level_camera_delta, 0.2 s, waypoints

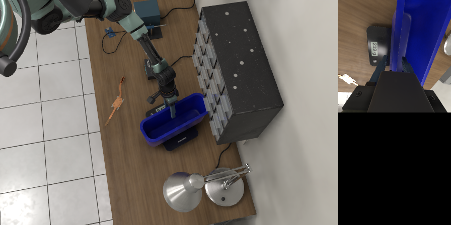R 63 1424 607, 11 98 -19, 49 -22 -84, 42. Camera 2342, 4 92 39, 100 -4 0

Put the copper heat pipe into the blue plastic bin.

R496477505
